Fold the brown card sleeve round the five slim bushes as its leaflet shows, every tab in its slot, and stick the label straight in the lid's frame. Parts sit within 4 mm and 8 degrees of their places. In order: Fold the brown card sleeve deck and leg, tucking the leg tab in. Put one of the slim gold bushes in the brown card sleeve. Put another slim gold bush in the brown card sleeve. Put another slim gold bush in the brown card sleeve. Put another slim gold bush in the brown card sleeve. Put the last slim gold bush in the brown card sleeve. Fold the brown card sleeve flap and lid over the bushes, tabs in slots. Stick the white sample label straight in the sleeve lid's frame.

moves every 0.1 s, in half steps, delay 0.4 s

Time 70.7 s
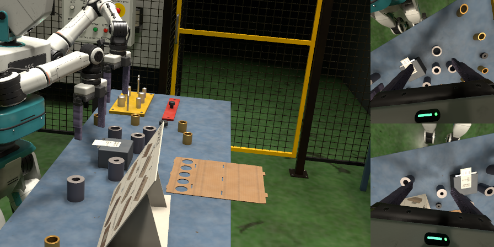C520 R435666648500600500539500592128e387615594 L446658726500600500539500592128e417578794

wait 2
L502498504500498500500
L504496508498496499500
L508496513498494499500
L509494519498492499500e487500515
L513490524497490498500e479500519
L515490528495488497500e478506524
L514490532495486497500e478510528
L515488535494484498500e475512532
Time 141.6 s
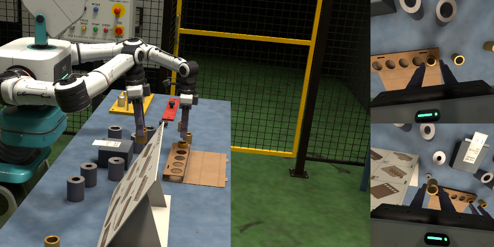C520 R480665653516599500499500600039e434614588 L515689725501600500506500600047e457618773

R571550528500486497500 L498500604502492501500
R557554523500488497500 L498500604500492500500
R535552512 L497500603500494500500e471500548
R515546506501496498500 L498502601502494501500e476500537
R504534501501498498500 L500504588502494501500e479506529
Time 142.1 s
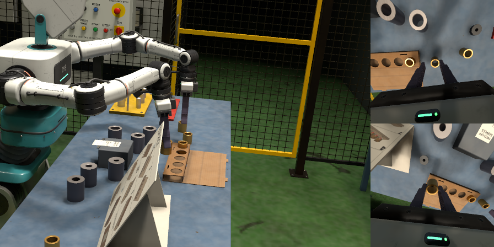C520 R502678662516599503485500599039e444620602 L515685750500600500499500600047e451615790

R500522500 L498512572500494500500e483506525
L499522550
L500530527501496498500
L500528510
L500520503
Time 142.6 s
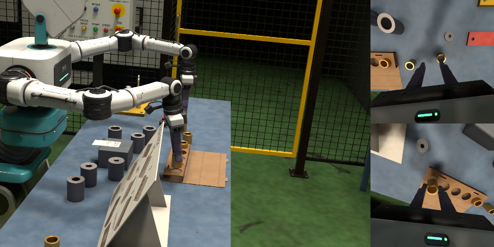C520 R511691665517599504478500598039e447627609 L515685777500600500493500600047e443617802

L500510500
hold
hold
hold
R499506502 L500512500500500500507
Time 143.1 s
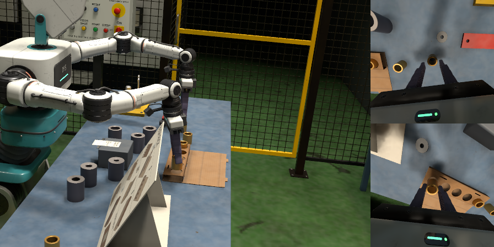C520 R511692665517598504479500598039e447627608 L514692785500600500490500599047e442619805

R499514502 L499524502
R500522500 L499538502
R500522500 L499542502
R499524502 L500536500
R499524502 L500522500
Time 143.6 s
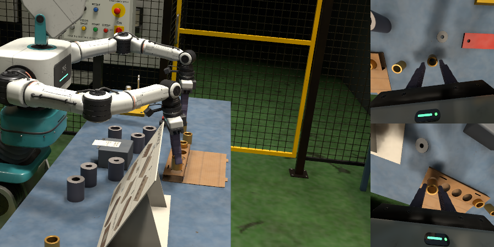C520 R510693665517598504479500598039e447628608 L514694784501600500490500599047e442620805

R498522499 L500510500
R501514498
R500506500 L500500500
hold
hold
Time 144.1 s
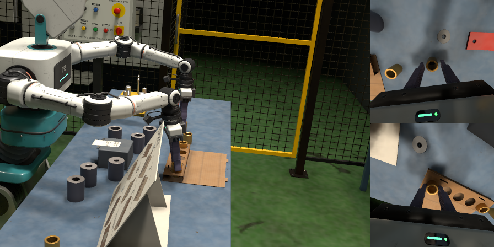C520 R510700665517598504479500598039e447631609 L514703785500600500490500599054e442624804

hold
R500500500500500500510 L500500500500500500474
R500500500500500500508
hold
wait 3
R500494500 L500492500
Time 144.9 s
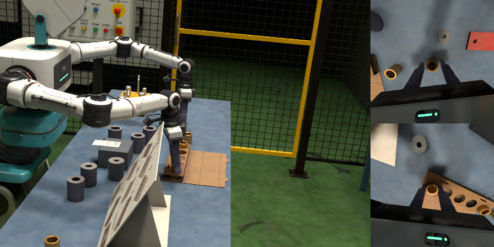C520 R510702665517598504479500598039e447632609 L514703785501600500490500599054e442624805

R500480500 L500480500
R500456500 L501456498
R498428499500502500500 L500428497
R498406499500504500500 L499416484500502500500e502462494
R500394500500504500500 L499424463500504500500e509462484
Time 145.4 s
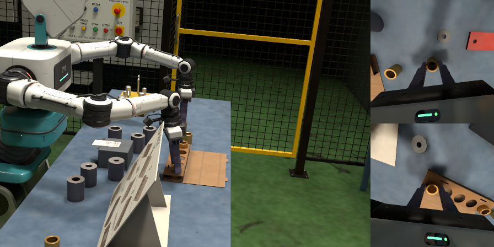C520 R511701665517598504479500598047e447632609 L514702785500600500490500599039e442624804

R498390499500504500500 L498446433502506501500e517472473
R498388496500504500500 L498470408502506501500e522484464
R486398488500508500500 L500488392500506500500e527490458
R466416471499512502500 L499496390497506500500e528492453
R446440452499518502500 L499498390497506500500e529494447
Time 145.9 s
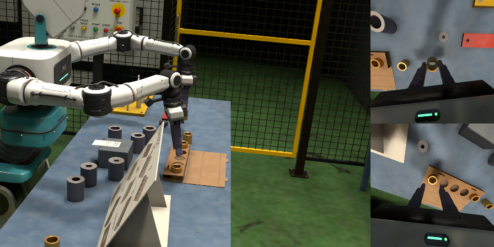C520 R510681665517598503481500598047e447622609 L514685781501600500491500600039e442617803

R428468440500524500500 L499498390500506500500e530496440
R416490432502528501500 L499498390500506500500e528496436
R412498426500528503500 L499498390500506500500
R412502426500528503500 L499498390498506499500
R412504426499528502500e437502426 L501500391498508499500
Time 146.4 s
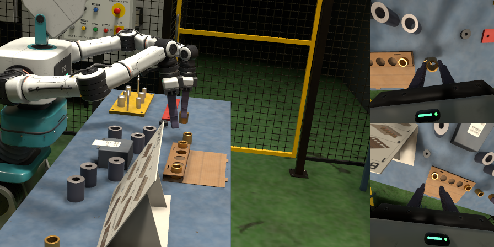C520 R504656659518598501490500600047e443610604 L514682753500600500497500600039e449614791

R412502426499528502500 L501504398498506499500
R415500423500528503500 L499514411500506500500
R418502418500528503500 L498528437
R423502414500528503500 L500542466e503518475
R431502410500526503500 L501542488498502499500e502516494
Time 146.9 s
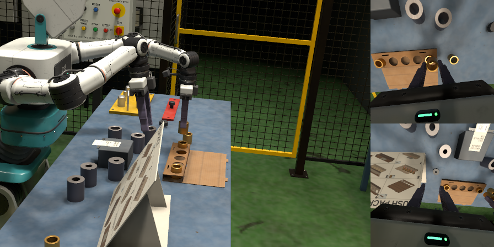C520 R481655640518598497516500599047e428610582 L514682723500600500503500600039e457614771

R440500404500526503500 L501530498e502512501
R446500399499524502500 L500516500
R454502395499522502500 L499506502
R460502394499522502500 L502500501501500498500
R462500393499522502500 L502498501
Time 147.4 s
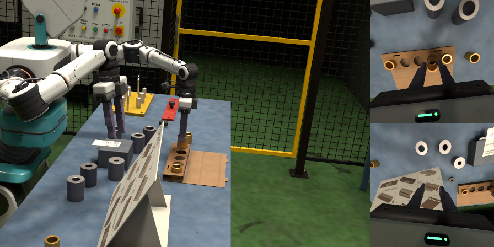C520 R460655617517598493541499591047e406615566 L514690708500600500506500600039e459618759

R465500393499522502500
R464500392499522502500
R464500392497522500500
R465500393497522500500
R465500393497522500500
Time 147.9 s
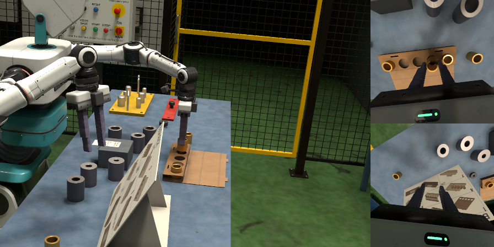C520 R448655589515598490559499580047e382622558 L514693709500600500506500600039e459619760

R465500393499522502500
R466508398499522502500
R469526408497520500500
R477552428497516498500
R488580458498512499500
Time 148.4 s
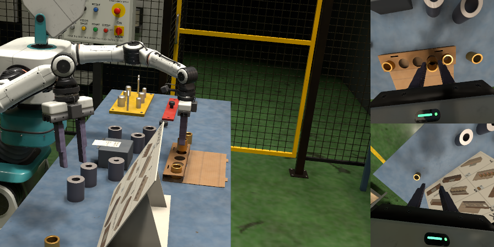C520 R438655560512599488575499567047e366627558 L514693709500600500506500600039e459619760

R497600481497508500500
R499606494498506499500e469506510
R500596500e477508508
R500578500498502499500
R502556501500502500500
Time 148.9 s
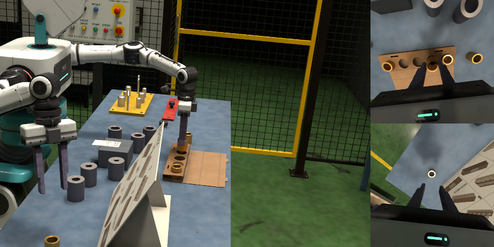C520 R431666538509599486585500553047e356628560 L514693709500600500506500600039e459619760

R499538502500502500500
R500520500
hold
hold
hold
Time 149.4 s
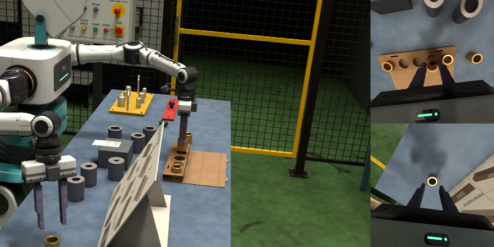C520 R431689538508599485587501550047e351629561 L514693709500600500506500600039e459619760

R499512502500500500507 L498506499
R495524504 L497512498
R493536503 L498520499
R496544502 L500524500
R499536502 L498526499
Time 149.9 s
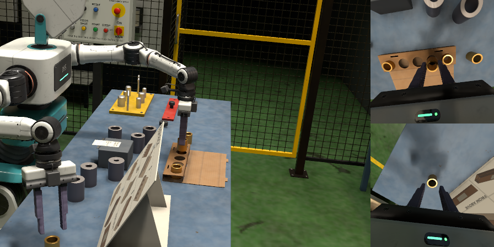C520 R431692538509598485587500550047e351629561 L514693709500600500506500600039e459619760

R500524500 L498524499
L500520500
L500516500
R500500500
hold
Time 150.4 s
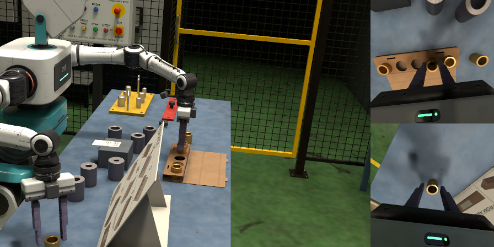C520 R430701538508598485587501550054e350628561 L514699708500600500506500600039e459622760

hold
R500500500500500500474 L500500500500500500510
L500500500500500500508
hold
hold
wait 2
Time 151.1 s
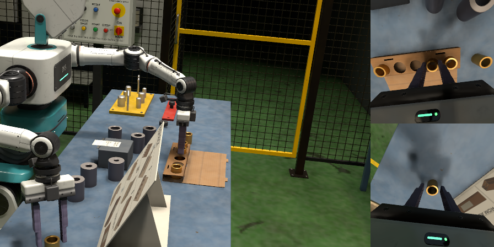C520 R430702538508598485587500550054e350628561 L514702708500600500506500600039e460624760

R500494500 L499494502
R500482500 L499482502
R500456500501498498500e496508502 L499462502
R500430500501496498500e496510502 L500440503e497466500
R502408501500496500500 L505432518e495460511
R499398504499494502500 L506440543
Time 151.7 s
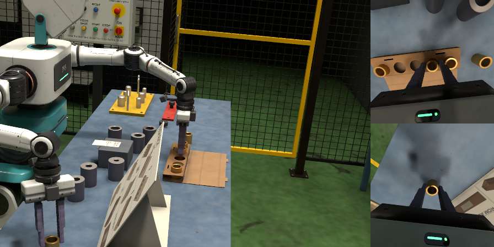C520 R430702538508598485587501550039e350628561 L514702708500600500507500600047e460624760

R505402518500492500500 L508460572
R507416542500488500500 L512480594
R512440567498482499500 L515494604499498502500
R517468590500480500500 L514500605e484496562
R520488604502478501500 L514504598
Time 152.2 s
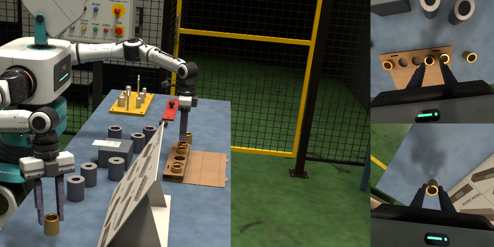C520 R430683538509599485585500553039e351629561 L515687713501600500506500600047e458616763

R520496607500478500500 L512506587
R520500607500478500500 L509518567
R519500609502476501500 L506528541
R519500609502476501500 L503532519
R519500609503478500500 L503528507
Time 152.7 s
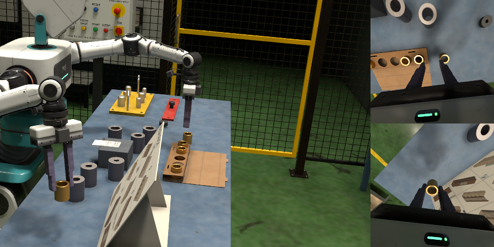C520 R433669558512598487575500566039e355628560 L518685739500600499506501600047e455615780

R519500609503478500500 L500516503
R520500607502476501500 L498506499
R523500606502476501500e593484507
R528500607503478500500e598476513
R535498603501476498500e606474523
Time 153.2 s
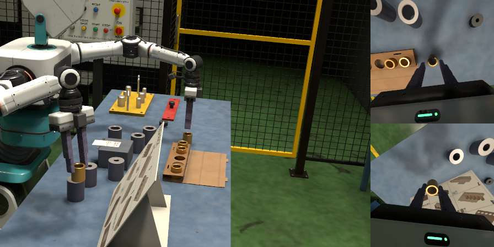C520 R438669587514598489560501580039e367626558 L520691750500600499506501600047e453619785

R545500600500476500500e615482531
R556500595502476501500e614484543
R565500589503476500500
R572498582501476498500
R578498574501478498500
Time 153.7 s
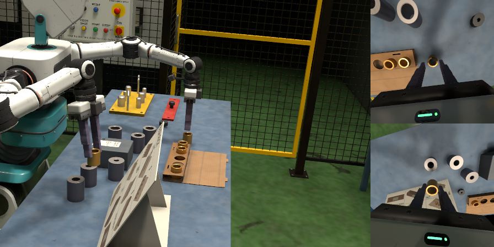C520 R445669616516598492541501591039e394621560 L520692750500600500506500600047e453620785

R583498570501478498500
R586498570501478498500
R586498570502476497500
R587498568502476497500e553494564
R585498567501478498500e549492569
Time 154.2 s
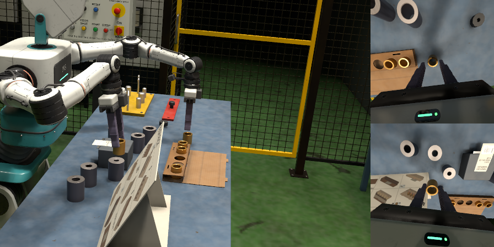C520 R463669639516599496520501598039e422618575 L520692750500600500506500600047e453619785

R586498565500478497500e548496575
R588498566501478496500e544498580
R587498568501478496500e538494582
R583506563500478497500
R576522556500478497500
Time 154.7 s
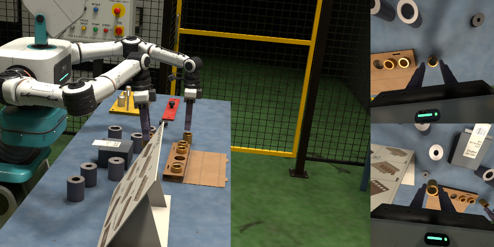C520 R485670658516599500499500600039e439617594 L520692749500600500506500600047e453620785

R556546542502482497500
R534570524502486497500 L500500500
R517578507500490497500
R508570499
R504552498501496498500
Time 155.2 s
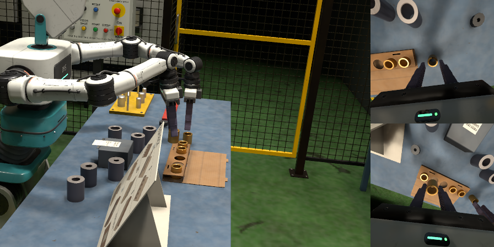C520 R507672676516599503478500597039e449618617 L520692750500600500506500600047e453620785

R500534497
R500516497
hold
hold
hold
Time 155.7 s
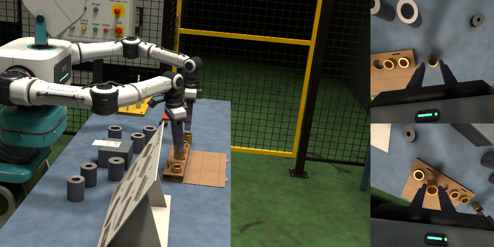C520 R512690680517598505470500595039e450627620 L520692750500600500506500600047e453620785

hold
R500498500
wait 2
R500506500 L502512501500498500507
R498512499 L502524501
R498520499 L502538501
R498524499 L503542500
R498526499 L500536500
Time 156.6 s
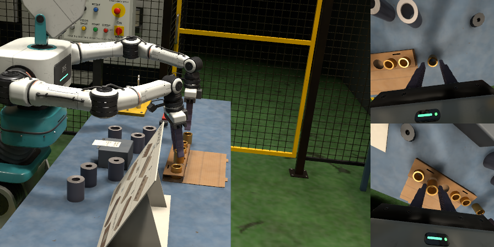C520 R512692680517598506469500595039e450628620 L520692750500600500506500600047e453620785

R500526500 L500524500
R500520500
R499514502 L500502500
hold
hold
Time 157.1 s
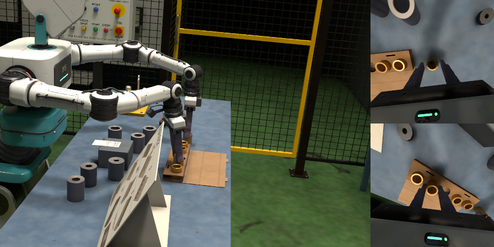C520 R511698679517598506469500595039e450631619 L520701750500600500505500600054e454624785

R500500500
hold
R500500500500500500510 L500500500500500500474
R500500500500500500508
hold
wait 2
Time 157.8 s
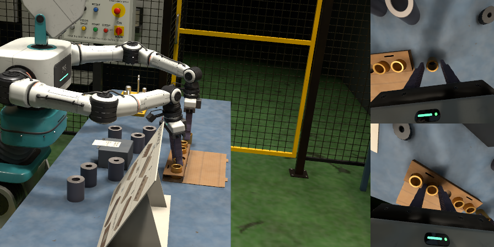C520 R511702680517598505469500595039e450633620 L520703750500600500505500600054e454625785

hold
L500498500e502492497
R500488500 L500488500
R500472500 L500474500
R497448498500502500500 L500448500
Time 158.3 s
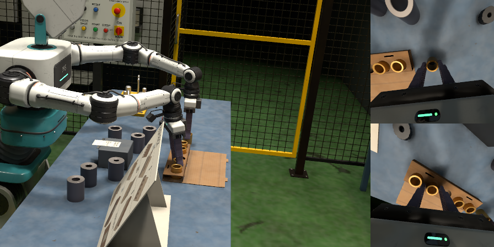C520 R511702680517598505469500595047e450632620 L520703750500600500505500600039e454625785

R493430493499504502500 L500426497
R476424476499506504500 L497420481
R454428458501510506500 L494430459
R439442440500512507500 L491452433e509472462
R431456432499514509500 L489472412500502500500e513478450
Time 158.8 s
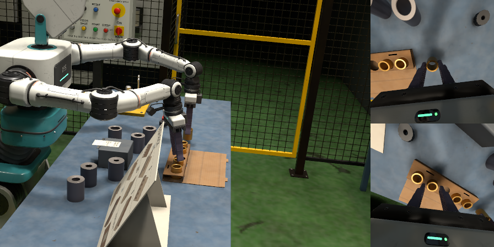C520 R511694679517598505470500595047e450630619 L520695750500600500505500600039e454622785

R427462430499516509500 L487488400
R426462428499516509500 L485496399
R423464429499514509500 L485500399
R423464429499514509500 L488500399
R426464428499516509500 L488500399e507496420
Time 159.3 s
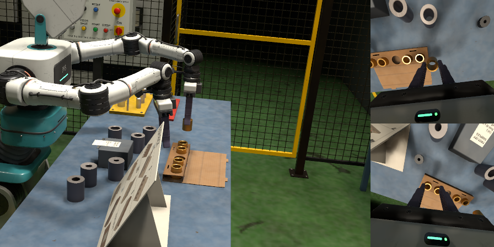C520 R497677665512599503481499598047e445621605 L518682734500600500506500600039e455614777

R426464428499516509500 L486502402500502500500
R426464431499514509500 L488510416
R430466436499514509500 L491524435
R442472447499512509500e450478463 L496536463
R455478459498508506500e456474472 L498544486
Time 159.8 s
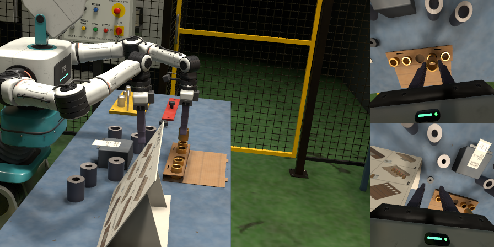C520 R477667646507600501495499600047e433618586 L514682706499600500506500600039e459614758

R469486471498506506500 L501534498
R481492482499504504500 L500522500
R491496491
L500502500
hold
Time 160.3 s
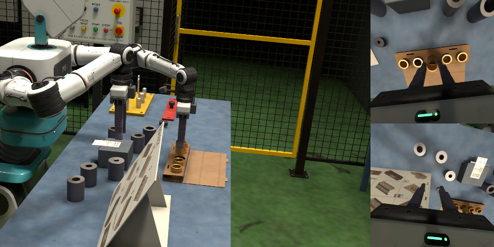C520 R461659632502600500505500600047e419613573 L513691694499600500506500600039e459619746

hold
hold
L498506499
L498512499
L499520502
L500524500
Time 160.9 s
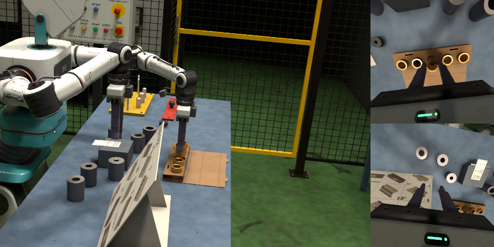C520 R460659630500600500506500600047e417613572 L513693694500600500506500600039e459621746

L500526500
L500524500
L500520500
L500514500
L500506500
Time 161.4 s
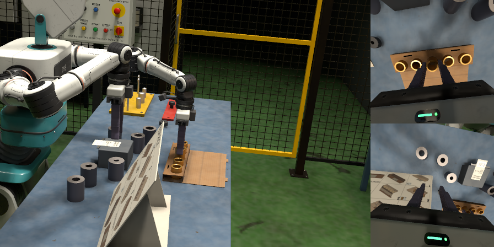C520 R460659630500600500506500600047e417613572 L513697694499600500506500600039e459623746

hold
hold
R500500500500500500460 L500500500501500498510
R500500500500500500460 L500500500501500498508
R500500500500500500460 L500500500500500500500
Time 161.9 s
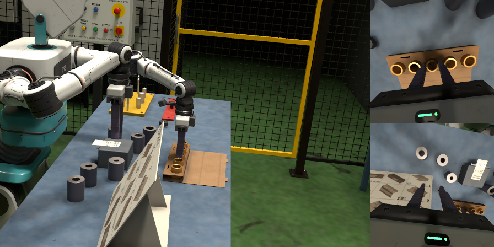C520 R460659630500600500506500600047e417613572 L513702694500600500507500600039e459626746

R500500500500500500460
R500500500500500500476 L500502500
hold
hold
hold
hold
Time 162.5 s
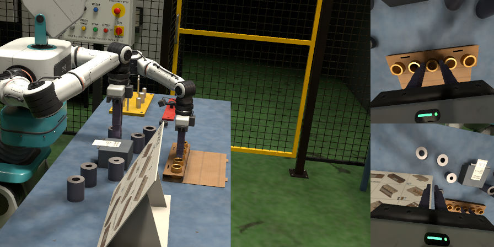C520 R460659630500600500506500600004e417613572 L513702694500600500506500600047e459626746

hold
R507500505 L500492500
R518500513502502497500 L500480500
R538502526509502491500 L502458501
R562504541512504486500 L502434501498500499500e498458506
R580504553515504481500 L516424509499500492500
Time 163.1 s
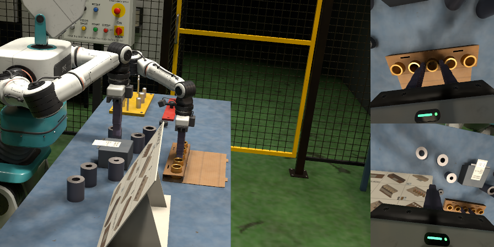C520 R460659630500600500506500600000e417613572 L513702694500600500507500600047e459626746

R591506561519506479500 L538432522499500480500
R598504566520506478500 L562452534499502467500
R599504567520506478500 L583472541495502458500
R599502567519506477500e531506529 L592486547496502453500
R599502567519506477500 L593490548496502451500
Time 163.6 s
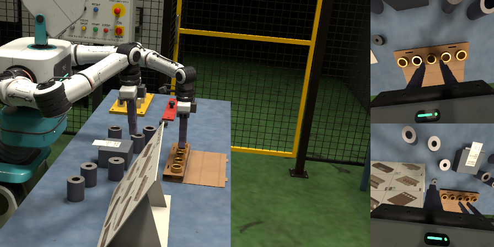C520 R475660640511599510509489599000e422614576 L515687695505600500507500600047e459618748

R597502563520506475500 L596500545494502452500e497500549
R594502561520506478500 L599518540495502458500
R586500555519504479500 L591542527497502469500
R572500548515504481500 L575566511498500482500
R552500534510504485500 L558574501
